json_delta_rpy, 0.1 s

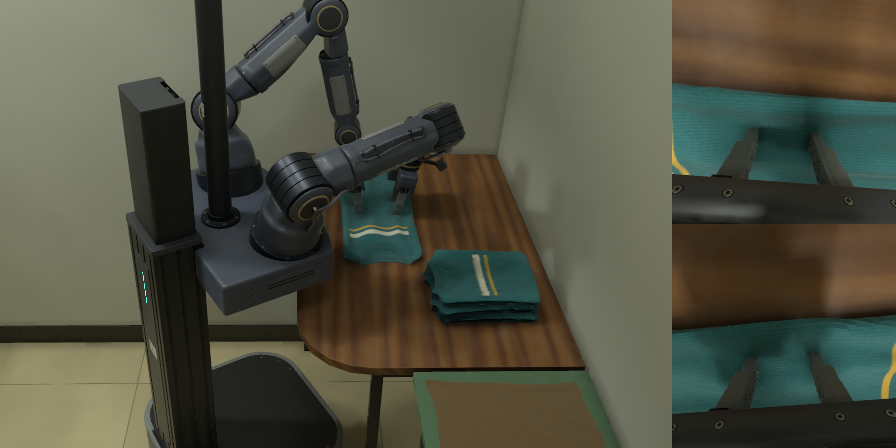R 496 34 19, -15 8 -99, -48 -87 0, 52. L 407 84 20, 15 -8 -98, 49 87 0, 52. Base. Camera -597 -1361 1163, 45 69 -57, 85 -52 3

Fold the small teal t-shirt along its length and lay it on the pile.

{"right": {"position": {"x": -0.6, "y": -0.7, "z": -1.5}}, "left": {"position": {"x": 0.4, "y": -0.1, "z": -1.0}}}
